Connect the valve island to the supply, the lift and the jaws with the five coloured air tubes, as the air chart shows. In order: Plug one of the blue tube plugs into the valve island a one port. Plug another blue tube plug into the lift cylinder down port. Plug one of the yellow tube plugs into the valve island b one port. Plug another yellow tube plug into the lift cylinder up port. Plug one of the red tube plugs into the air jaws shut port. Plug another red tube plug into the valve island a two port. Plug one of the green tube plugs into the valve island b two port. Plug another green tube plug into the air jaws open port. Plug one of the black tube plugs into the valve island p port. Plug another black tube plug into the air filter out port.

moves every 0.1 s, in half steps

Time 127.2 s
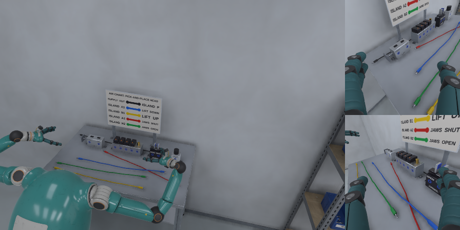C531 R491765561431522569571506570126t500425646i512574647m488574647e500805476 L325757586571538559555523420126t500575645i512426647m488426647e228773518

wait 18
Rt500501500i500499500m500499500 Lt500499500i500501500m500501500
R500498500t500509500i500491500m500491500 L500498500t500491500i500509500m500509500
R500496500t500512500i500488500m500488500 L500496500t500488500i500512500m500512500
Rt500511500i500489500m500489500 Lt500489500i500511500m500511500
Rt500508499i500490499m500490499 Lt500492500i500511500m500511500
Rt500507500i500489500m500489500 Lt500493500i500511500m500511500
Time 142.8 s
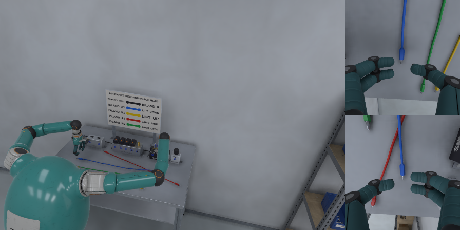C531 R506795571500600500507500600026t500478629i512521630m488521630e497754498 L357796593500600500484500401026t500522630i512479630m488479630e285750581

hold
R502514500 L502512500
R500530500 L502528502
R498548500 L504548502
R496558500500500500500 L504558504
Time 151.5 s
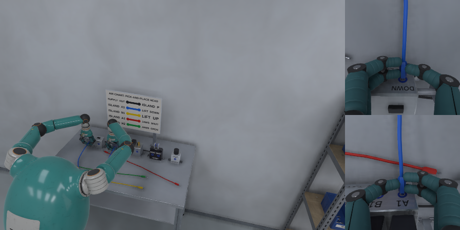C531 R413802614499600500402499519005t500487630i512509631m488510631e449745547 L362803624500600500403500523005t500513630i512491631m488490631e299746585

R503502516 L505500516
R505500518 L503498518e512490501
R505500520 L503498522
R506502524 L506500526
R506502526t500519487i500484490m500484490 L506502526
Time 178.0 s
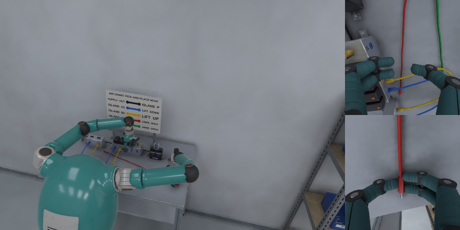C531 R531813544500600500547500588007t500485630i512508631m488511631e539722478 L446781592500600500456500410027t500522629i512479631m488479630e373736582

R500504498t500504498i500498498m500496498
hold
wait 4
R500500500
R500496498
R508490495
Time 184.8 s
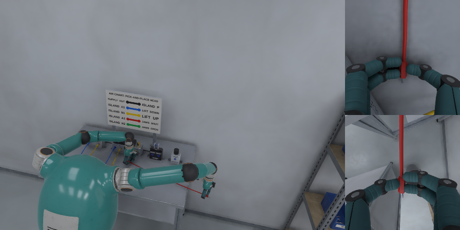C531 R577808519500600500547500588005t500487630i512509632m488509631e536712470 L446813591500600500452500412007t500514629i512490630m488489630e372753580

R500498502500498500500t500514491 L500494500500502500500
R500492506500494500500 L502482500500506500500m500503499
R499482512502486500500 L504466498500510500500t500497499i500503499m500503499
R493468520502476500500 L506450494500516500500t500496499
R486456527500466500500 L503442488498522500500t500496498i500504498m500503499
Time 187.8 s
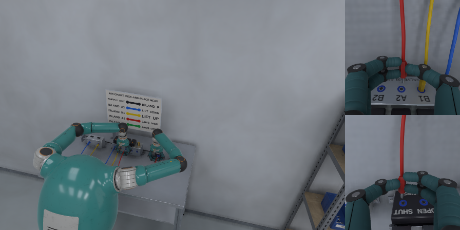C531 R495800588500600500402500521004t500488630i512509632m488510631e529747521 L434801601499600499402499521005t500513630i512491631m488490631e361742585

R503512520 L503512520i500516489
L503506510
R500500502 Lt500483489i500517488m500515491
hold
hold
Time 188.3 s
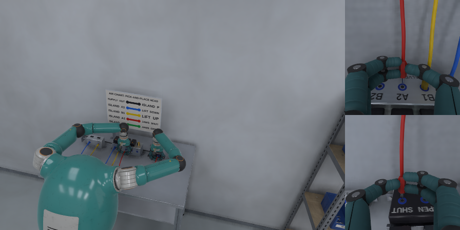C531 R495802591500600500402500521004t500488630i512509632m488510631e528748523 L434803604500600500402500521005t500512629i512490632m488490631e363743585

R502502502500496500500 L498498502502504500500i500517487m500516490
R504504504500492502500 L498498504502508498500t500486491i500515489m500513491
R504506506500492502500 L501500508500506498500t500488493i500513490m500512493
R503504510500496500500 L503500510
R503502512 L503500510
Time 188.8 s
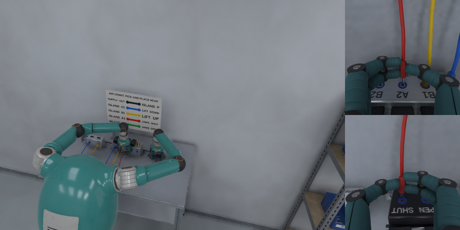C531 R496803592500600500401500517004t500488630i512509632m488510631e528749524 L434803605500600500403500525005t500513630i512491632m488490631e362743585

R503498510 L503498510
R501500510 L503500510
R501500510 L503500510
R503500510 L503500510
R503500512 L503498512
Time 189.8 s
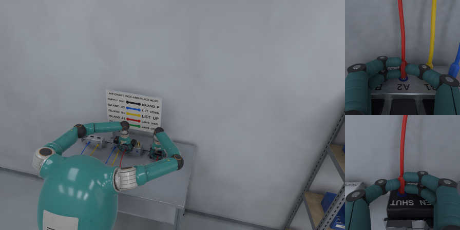C531 R497803596500600500401500516004t500488630i512509632m488510631e525749527 L436803609500600499403500525005t500513630i512491632m488491631e366743584

R506500526 L504500526
R506500528 L504500526
R506500526 L504500528t500482486i500516489m500515490
R500502504 L500502504
R500502504502500500500
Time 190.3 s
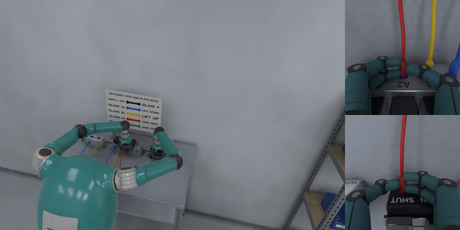C531 R497802597500600501401500516004t500488630i512509632m488510632e525749528 L436803610500600501403500525005t500513630i512491632m488491631e366743584

L500502504498500500500t500481486i500517489m500516489
hold
hold
hold
R500500502 L500500502
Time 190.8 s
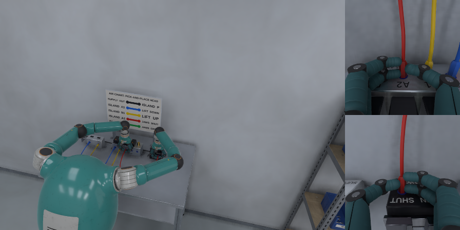C531 R497802597500600500401500516004t500488629i512509632m488510631e525749528 L436803610500600500403500525005t500513630i512491632m488491631e366743584

R498500498 L500500500502500500500
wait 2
Rt500518487 Lt500481487m500516490
Rt500514490i500488491m500488492 Lt500486491i500512492m500512493
R500500500t500504497i500498496m500497497 L500500502t500496496i500502496m500502497
Rt500497500i500505498m500504499 L500498502t500503499i500495498m500495499
R500498500t500496500i500506498m500506499 Lt500504500i500494499m500494499
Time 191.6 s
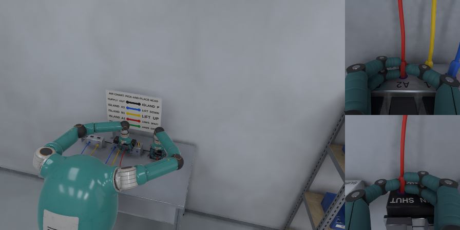C531 R497802597500600500401500516006t500487629i512510631m488511631e525749527 L436803610500600501403500525007t500513629i512489631m488489630e365743584

R500496500 L500494502
R500488496t500491500i500509500m500509500 L498486496t500508501i500491501m500491501
R497476490t500493500 L497474488i500493500m500491500
R497462480t500495500i500505501 L494460476m500494500
R492452468 L490450465500498500500m500498500
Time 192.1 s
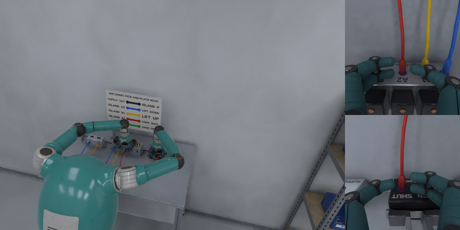C531 R496798595500600500401500516025t500478629i512520630m488520630e526747526 L435797608500600501403500525025t500522630i512480631m488479630e364741585

R479450459504508502500 L473452460502490498500
R463458456508518503500 L451462461504482496500
R441474458510532505500 L425478465506470494500e404490510
R423486463515544507500 L408488472507462489500e386494504
R413492464519550509500 L398496475507456489500e379500494
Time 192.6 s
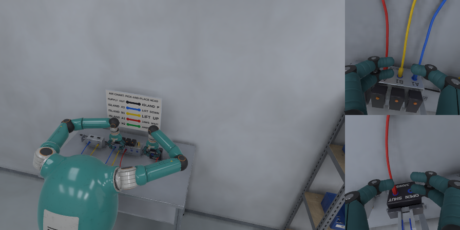C531 R484788584498600509407494537026t500478629i512521631m488521630e530744520 L420788599505600507400505504027t500522630i512479630m488479631e343737587

R411494466521554511500 L396496475507454489500e381500484
R411498464519554511500 L396498475509454489500e382498476
R411498466517554511500 L396498477509454489500
R410500468511554509500 L396498475507454489500
R408506468503554508500e445518572 L396498475507454491500
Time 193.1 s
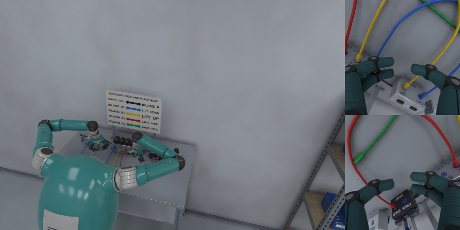C531 R460788576499596527437478574026t500478629i512521631m488521630e526748526 L392787593511598519409517463027t500522630i512479630m488479631e311736580

R408512470490554507500e435496579 L396502477504456494500
R410518470482554507500e429478579 L396506477498454496500
R410518470478554507500e427472571 L398508479492454497500
R412522470477554510500e426486561 L398518477486454499500
R416516474479552509500e427504549 L398514479484454501500
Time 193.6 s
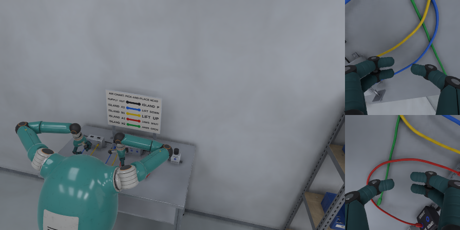C531 R436792567503599513481488597026t500478629i512521631m488521630e507745546 L364789587506598520433519428027t500522630i512479630m488479631e287731563

R422518473478548507500 L398516479482454501500
R441512480484536505500 L398514479482456499500
R461508487490524505500 L398514479484456499500
R482504493 L400514481484456501500
R494502496498504502500 L409514482484458501500
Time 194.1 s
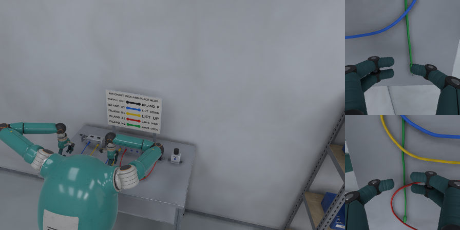C531 R422795562500600500510500599026t500478629i512521631m488521630e495749553 L336793581501600506468506405027t500522630i512479630m488479631e273720541

L429512485488468501500
L455508491494480500500
L478502495496490500500
hold
hold
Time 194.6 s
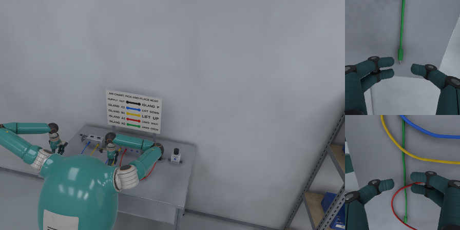C531 R421795562500600500511500599026t500478629i512521631m488521630e495749553 L325795579500600499485499401027t500522630i512479630m488479631e271715533

hold
L500514502
L500532504
L502550506502500502500
L502560506
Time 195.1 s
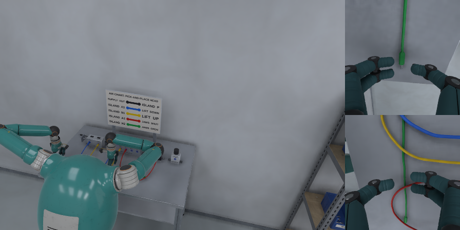C531 R421795562500600500511500599026t500478629i512521631m488521630e495749553 L325803580499600500485500401027t500522630i512479630m488479631e271718535

L502558504
L500548502
L500530500
L500516500
L500506500
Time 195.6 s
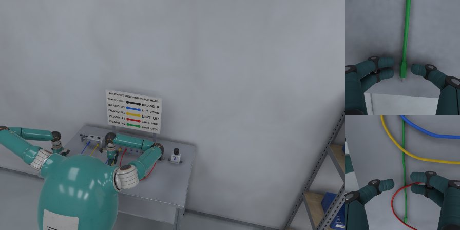C531 R421795562500600500511500599026t500478629i512521631m488521630e495749553 L325812581499600500485500401027t500522630i512479630m488479631e271723539

hold
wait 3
L500502500t500494500i500504500m500504500
Li500505500m500505500
Lt500494500m500505500
Li500505500m500505500
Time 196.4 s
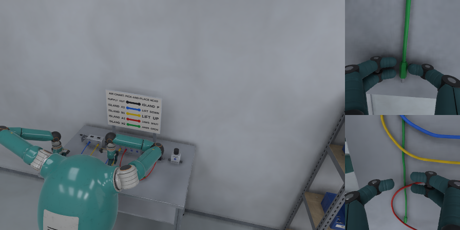C531 R421795562500600500511500599026t500478629i512521631m488521630e495749553 L325813581499600500485500401017t500517630i512483630m488483631e271724539

Lt500498500i500505500m500505500
Lt500498500i500505500m500505500
Lt500497500i500505500m500505500
Lt500496500i500505500m500505500
Lt500501500i500505500m500501500
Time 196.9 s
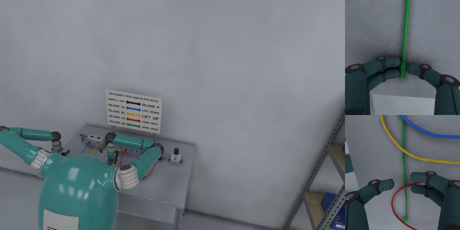C531 R421795562500600500511500599026t500478629i512521631m488521630e495749553 L325813581499600500485500401008t500514630i512490631m488488631e271724539

Lt500502499i500505500
L500502500t500498498i500500499m500502498
Lt500495497i500501498m500503498
Lt500495498i500500499
Lm500503499
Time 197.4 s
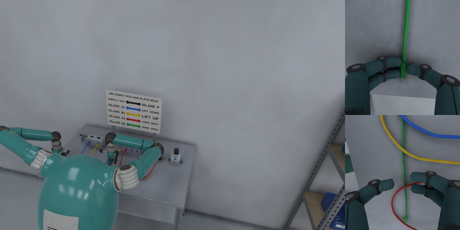C531 R421795562500600500511500599026t500478629i512521631m488521630e495749553 L325813581499600500485500401007t500514629i512491630m488489630e271724539

L500502500i500502499
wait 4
Lt500497499
hold
hold
L500500500
L498496500
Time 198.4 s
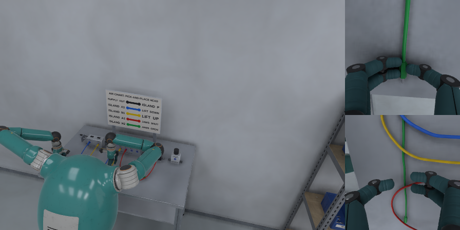C531 R421795562500600500511500599026t500478629i512521631m488521630e495749553 L325813581499600500485500401007t500514629i512491630m488489630e271724539

L490490501
L480484503i500503499m500504499
L462484507t500496498i500504498m500504498
L444486508t500495498
L427490511m500504498
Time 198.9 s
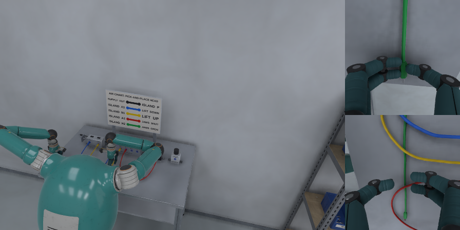C531 R421795562500600500511500599026t500478629i512521631m488521630e495749553 L318809582499600500485500401006t500514630i512491631m488490630e270718534

L417494512t500494498i500505497m500505498
L409498512t500494497i500506497
L407498514
L405500514t500492496m500506497
L405500514
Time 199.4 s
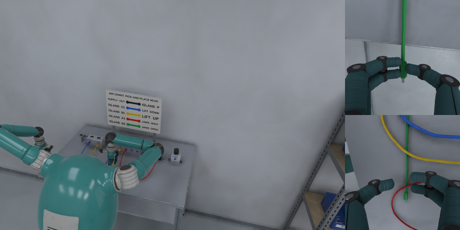C531 R421795562500600500511500599026t500478629i512521631m488521630e495749553 L294808586499600500485500401006t500513630i512491631m488490631e270711526

L409500512t500491495i500507496m500507496
L417498512
L434498508t500490494i500509495m500509495
L456500507
L480500503
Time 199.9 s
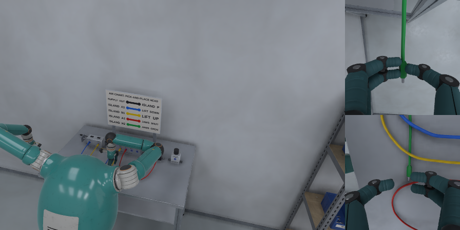C531 R421795562500600500511500599026t500478629i512521631m488521630e495749553 L274808588499600500485500401005t500513630i512491631m488490631e270710525

Lt500489493i500510494m500510495
hold
hold
R501514508500502500500
R499528516500504500500
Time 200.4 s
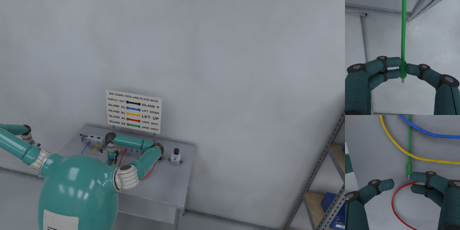C531 R421796563500600500512500599026t500478629i512521631m488521630e495750553 L273808589499600501485500401005t500513630i512491631m488490631e270710525

R499546520500506500500
R501558520500506500500
R501560512500504500500
R498552504
R498534502
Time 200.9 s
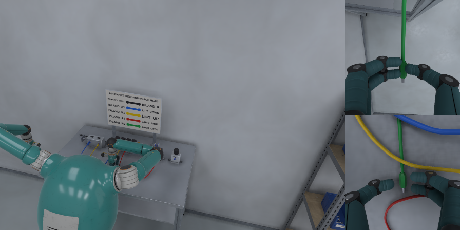C531 R422810567500600500515500599026t500478629i512521631m488521630e495757551 L273808589499600500485500401005t500513630i512491631m488490631e270710525

R500518500
hold
R500502500
hold
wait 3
R500502500t500505500i500496500m500496500
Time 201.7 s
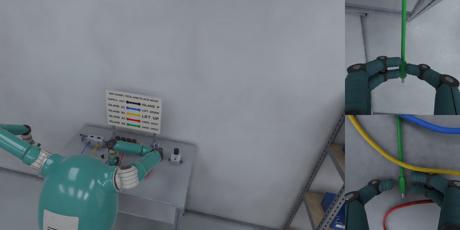C531 R421813567500600500515500599026t500478629i512521631m488521630e495759551 L273808589499600501485500401005t500513630i512491631m488490631e270710525

Rt500506500i500495500m500495500
Ri500495500
Rt500503500i500495500m500495500
Rt500502500i500495500m500495500
Rt500502500i500495500m500495500
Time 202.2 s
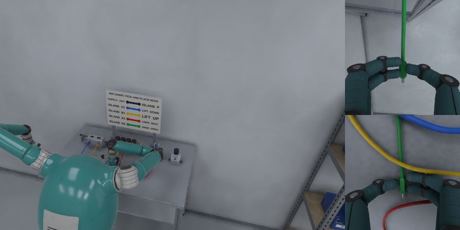C531 R421813567500600500515500599012t500484629i512513631m488514631e495759551 L273808589499600500485500401005t500513630i512491631m488490631e270710525

Rt500503500i500495500m500495500
Rt500504500i500495500m500495500
Rt500504500i500495500m500495500
R500502500t500499500i500497500m500501500
Rt500502498i500497498m500497498
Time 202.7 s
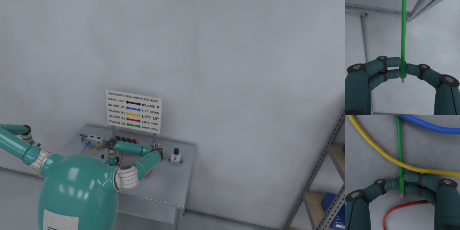C531 R421813567500600500515500599007t500486630i512509632m488511631e494759551 L273808589499600501485500401005t500513630i512491631m488490631e270710525

R502504498t500504498i500496498m500496498
Rt500505498
L500500500
hold
R500504500
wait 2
R500500498 Lt500487492i500511494m500511494
R500496498 Lt500487491i500512493m500512493
R499486492 L500496494t500486491
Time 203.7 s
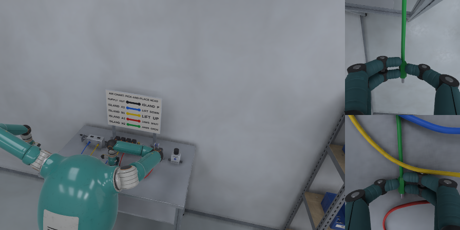C531 R421813567500600500515500599006t500487630i512509631m488510631e495759551 L273808589499600500485500401005t500512630i512491632m488490631e270710525

R497474482i500496498 L497492484500502498500
R491472457500502500500 L494492468
R485476433500504500500 L493494454500504500500
R480482411500506500500 L490492447500506500500
R480484407500506500500e477492514 L488486447498508498500e507470461
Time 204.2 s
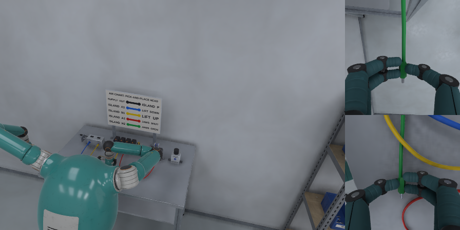C531 R418806553500600500518500598005t500487630i512509632m488510631e493758552 L272806579500600500482500402005t500512630i512491632m488490631e272703519

R484470435500500500500e479460519 L494468468498512498500
R490448475498492500500e485446519 L506448494500516498500
R501434512498480500500m500496498 L523434516500524500500
R514432535498470500500t500505497i500495497 L542432531500532500500
R537440540500464500500m500495498 L570438533500536500500
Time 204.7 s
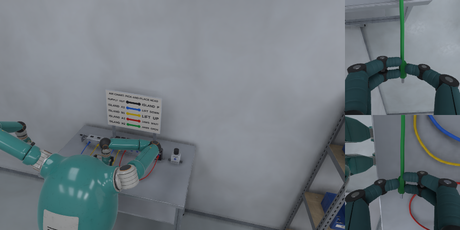C531 R417793548500600500506500600005t500487630i512509632m488510631e491746555 L276792579500600500463500407005t500512630i512491632m488490631e273699512

R554456532500464500500t500506497e557452478 L594454524498536498500
R566464526500464500500i500494496m500495497e568446467 L612462519500536498500
R570466523500464500500t500507496m500494497e568458461 L615466514500536500500
R572466523500464500500 L617468514500536500500
R574470523500464498500t500508496i500493496m500493497 L619468514500536500500
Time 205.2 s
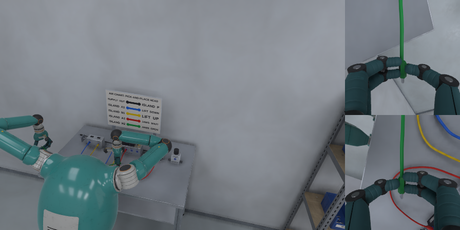C531 R434782555500600500472500596005t500487630i512509632m488510631e508735546 L305782583500600500434500425005t500512630i512491632m488490631e272703519

R572470523500464498500 L615466514500534498500
R572468523500464500500t500509495i500492495m500493496 L617468514500536498500
R572468523500464500500 L617468514500536500500
R572470523500464500500t500510494i500491494m500491495 L619468514500536500500e532572618
R570470523500464498500 L619470514500536500500e552560621
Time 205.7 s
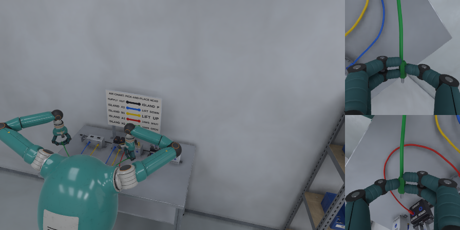C531 R454773561500600500442500582005t500487630i512509632m488510631e522731533 L336773586500600500413500450005t500512630i512490632m488490631e275720544

R566472522500464498500 L617472512500534500500t500485490i500513491m500513492
R555482518500466500500t500511493i500490494m500490495 L621480506500532498500
R545492517500472500500 L622490500500528498500e593518594
R535498516502474500500t500512492i500489493m500489494 L624500496500526500500e600502583
R529502512502476500500 L624502494500524500500e605498573
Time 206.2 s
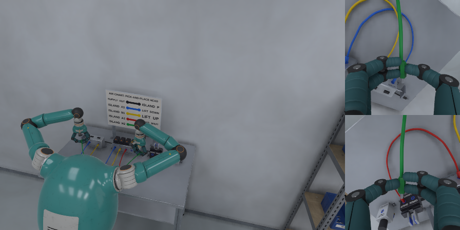C531 R468769566500600500421500562005t500487630i512509632m488509631e528729524 L369768587500600500403500477005t500512630i512490632m488490631e298728572

R525508512500476500500t500513492i500488493 L624508492498522500500e608490563
R525506512500478500500 L624504492500524498500e610488551
R527506512500478500500t500514491i500487492m500488493 L624504492502524498500e615496542
R527504512500476500500 L624504492502522498500t500483488i500516489m500516490
R525506512500476500500t500515490i500486491m500487492 L624506494500522498500t500482487
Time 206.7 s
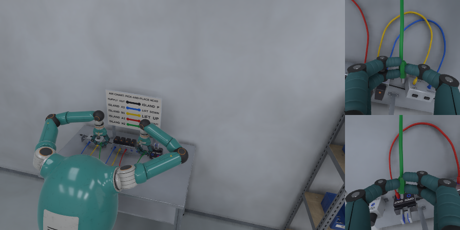C531 R475771569500600500410500543004t500487630i512509632m488510631e530731521 L403770584500600500400500498005t500512630i512490632m488490631e329727585

R525506512502478500500 L624506494500524498500i500517489m500517490
R525506512502478500500 L622506492500524498500
R525510512500478500500 L620508494502522498500m500517489
R521526519500482500500 L601524505502518498500
R516546529500486500500 L579546517500514500500
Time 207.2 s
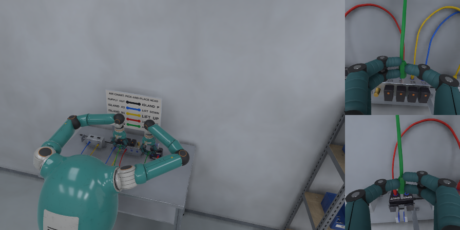C531 R481774573500600500403500525004t500487630i512508632m488510631e531733519 L434773583500600500402500518005t500512630i512491632m488490632e360728585

R507568540 L550570531e543528491
R501586546 L529586540502502498500
R501592548t500517489i500485490m500486491 L517592547
R501584548t500518487i500484489m500484490 L517588547
R503566548t500519487i500483489 L515568545
